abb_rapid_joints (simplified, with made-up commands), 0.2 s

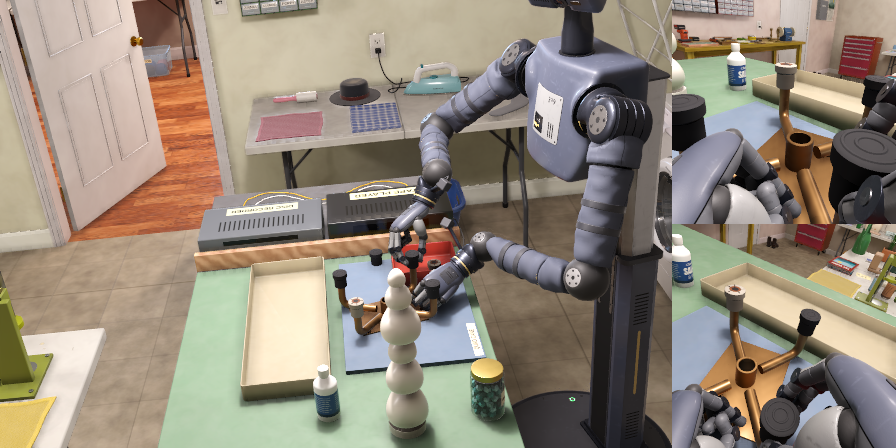R joints 39 38 -72 119 15 -64 88, 457 -28 106, 2 40 -91, 100 0 2, 21, tips 16 29 124, 24 66 125, 6 64 124, -10 43 56, -22 41 51. L joints 19 20 -73 97 -39 -79 138, 483 29 25, 60 -35 -72, -67 -71 -21, 0, tips 21 -44 80, 19 -40 121, 6 -44 74, -10 -40 66, -22 -39 60. Torso joints 862. Base. Camera 970 1710 1174, -17 -87 -47, -97 24 -10
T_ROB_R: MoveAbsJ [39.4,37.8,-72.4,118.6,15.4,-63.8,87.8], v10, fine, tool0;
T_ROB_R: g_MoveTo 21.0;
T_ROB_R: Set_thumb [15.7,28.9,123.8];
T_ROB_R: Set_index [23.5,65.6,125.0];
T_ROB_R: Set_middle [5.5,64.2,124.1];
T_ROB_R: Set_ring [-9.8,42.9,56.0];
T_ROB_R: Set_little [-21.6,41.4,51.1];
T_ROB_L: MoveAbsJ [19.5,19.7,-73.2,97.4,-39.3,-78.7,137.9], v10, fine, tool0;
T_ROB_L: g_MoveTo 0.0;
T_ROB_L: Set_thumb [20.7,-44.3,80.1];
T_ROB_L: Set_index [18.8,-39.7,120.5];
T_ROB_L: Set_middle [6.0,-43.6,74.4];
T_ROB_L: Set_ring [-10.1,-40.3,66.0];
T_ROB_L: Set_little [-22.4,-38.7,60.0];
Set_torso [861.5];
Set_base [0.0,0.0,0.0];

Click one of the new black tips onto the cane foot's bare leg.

T_ROB_R: MoveAbsJ [38.5,37.2,-72.8,116.2,15.0,-62.0,87.6], v60, fine, tool0;
T_ROB_R: g_MoveTo 6.2;
T_ROB_R: Set_thumb [18.7,61.9,108.8];
T_ROB_R: Set_index [21.5,46.6,118.1];
T_ROB_R: Set_middle [5.5,50.2,118.1];
T_ROB_R: Set_ring [-9.9,43.1,55.8];
T_ROB_R: Set_little [-20.9,40.6,51.6];
T_ROB_L: MoveAbsJ [19.5,19.4,-73.3,95.6,-38.6,-78.0,138.0], v50, fine, tool0;
T_ROB_L: Set_thumb [20.7,-44.4,79.9];
T_ROB_L: Set_index [15.9,-46.4,123.4];
T_ROB_L: Set_middle [5.9,-44.0,74.8];
T_ROB_L: Set_ring [-10.1,-40.3,65.7];
T_ROB_L: Set_little [-22.4,-38.7,59.9];
Set_torso [860.4];
